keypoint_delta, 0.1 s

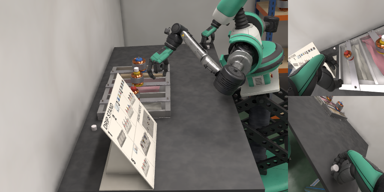R 381 829 2256, -1 100 0, -93 -1 -36, 15, tips 15 34 123, 24 64 125, 5 64 124, -10 43 56, -22 42 51. L 20 655 1457, -1 100 0, 94 0 34, 39, tips 15 -20 124, 24 -74 126, 6 -74 125, -10 -40 66, -21 -39 59. Base. Camera 845, -3 46 89, 100 7 0

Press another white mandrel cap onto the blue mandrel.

R498492498488500498514501508t501522491i498488496m500489496r500500500l500500500 L500500500504500501496500498t500500500i500501500m500500500r500500500l499500500 B500500500
